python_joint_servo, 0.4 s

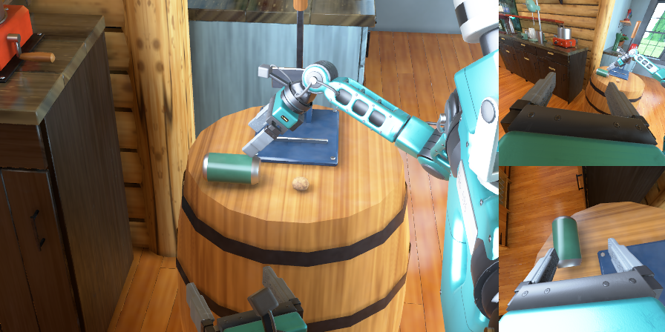R joints -5 44 35 91 -123 72 -24, 438 -577 92, 67 -1 -75, -1 -100 0, 94. L joints 4 24 2 137 -100 61 -33, 391 92 284, 48 -88 -7, -88 -47 -7, 94. Torso joints 224. Camera 285 769 943, 10 -82 -57, -99 -11 -1
right.servo_j([-0.079, 0.768, 0.606, 1.595, -2.141, 1.253, -0.413])
right.gripper.move(0.094)
left.servo_j([0.076, 0.411, 0.036, 2.390, -1.742, 1.064, -0.578])
left.gripper.move(0.094)
torso.move(0.224)

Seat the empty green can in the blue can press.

right.servo_j([-0.172, 0.727, 0.675, 1.707, -2.140, 1.275, -0.387])
